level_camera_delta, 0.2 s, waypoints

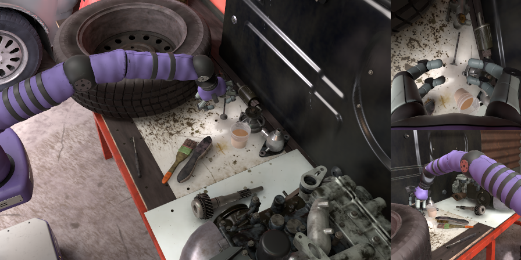R 85 963 1018, 26 88 39, 93 -34 15, 42, tips 18 -30 130, 18 29 130, -18 29 130, -18 -29 131. Camera 1779, 0 74 68, 100 0 0

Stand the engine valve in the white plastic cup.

R507523514518526510499t500500500i500500500m500500500r500499500
